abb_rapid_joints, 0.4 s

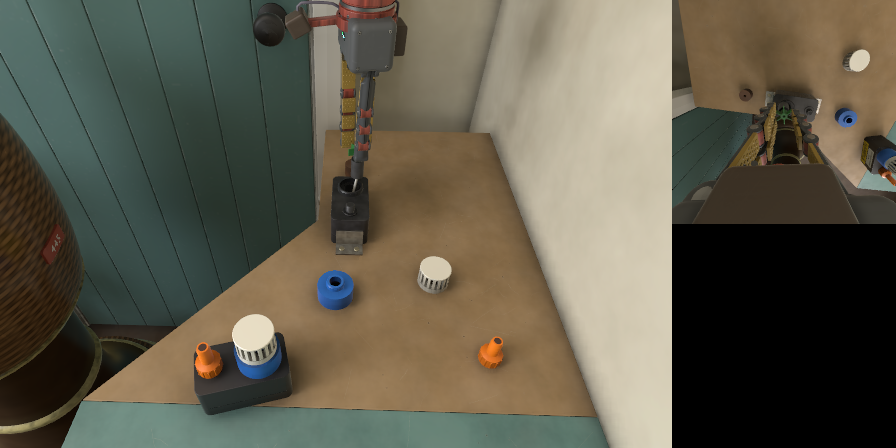R joints -5 28 25 82 0 45 -1, 663 50 134, -1 0 -100, 9 -100 0, 25. Torso joints 268. Camera 592 -479 498, 5 71 -71, 100 -7 0
MoveAbsJ [-4.5,28.3,24.7,81.9,-0.2,45.4,-0.6], vmax, fine, tool0;
g_MoveTo 24.7;
Set_torso [268.1];

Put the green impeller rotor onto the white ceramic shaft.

MoveAbsJ [-4.4,28.6,25.3,82.2,-0.2,44.2,-0.7], vmax, fine, tool0;
g_MoveTo 0.0;
